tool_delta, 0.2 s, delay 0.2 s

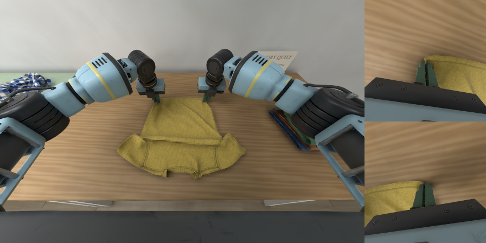R 119 409 464, -5 98 22, 100 5 0, 4. L -125 409 453, 6 97 21, 100 -6 0, 4. Base. Head 0 52. Camera 1226, 0 79 62, 100 0 0

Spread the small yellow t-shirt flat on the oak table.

R506502479506505501502 L508497477493505500501 E501500
